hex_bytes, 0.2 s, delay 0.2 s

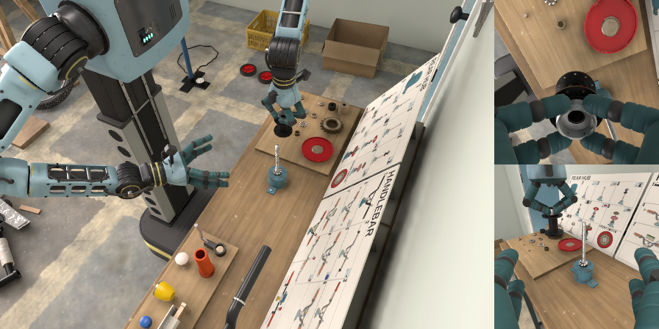R -131 731 571, 91 17 37, 37 1 -93, 112, tips 19 -66 131, 19 66 131, -19 66 131, -19 -66 131. L 54 737 713, 0 100 -1, 63 -1 -78, 9, tips 19 12 108, 19 -13 107, -19 -11 108, -19 11 107. Base. Camera 905, -5 80 60, 100 7 0

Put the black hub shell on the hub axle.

800800800800800800000800800800800800800800800800800800800698917721800800800FFF800800800800800800800800800800800800800800800
